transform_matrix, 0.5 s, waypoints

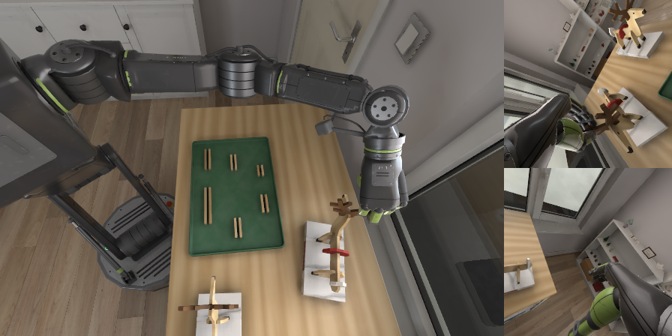R 578 -115 320, 0 0 -100, 100 0 0, 96, tips 15 -12 123, 21 106 124, 4 106 125, -13 107 122, -28 104 102. L 606 519 244, 26 16 -95, -62 78 -4, 2, tips 15 -37 124, 24 -53 126, 6 -54 125, -10 -43 56, -22 -41 51. Base. Camera 561 214 720, -35 33 -88, 65 76 3
right matrix: 0.000 1.000 -0.002 0.578 1.000 0.000 -0.002 -0.115 -0.002 -0.002 -1.000 0.320; gripper: 0.096; thumb: 0.015 -0.012 0.123; index: 0.021 0.106 0.124; middle: 0.004 0.106 0.125; ring: -0.013 0.107 0.122; little: -0.028 0.104 0.102
left matrix: -0.737 -0.622 0.264 0.606 -0.603 0.782 0.158 0.519 -0.305 -0.043 -0.952 0.244; gripper: 0.002; thumb: 0.015 -0.037 0.124; index: 0.024 -0.053 0.126; middle: 0.006 -0.054 0.125; ring: -0.010 -0.043 0.056; little: -0.022 -0.041 0.051
base: 0.000 0.000 0.000

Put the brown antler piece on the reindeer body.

right matrix: 0.000 1.000 -0.004 0.578 1.000 0.000 -0.002 -0.115 -0.002 -0.004 -1.000 0.320
left matrix: -0.735 -0.627 0.260 0.605 -0.607 0.778 0.161 0.519 -0.304 -0.039 -0.952 0.243; gripper: 0.021; thumb: 0.015 -0.025 0.124; index: 0.026 -0.067 0.126; middle: 0.007 -0.067 0.126; ring: -0.010 -0.042 0.058; little: -0.022 -0.040 0.052
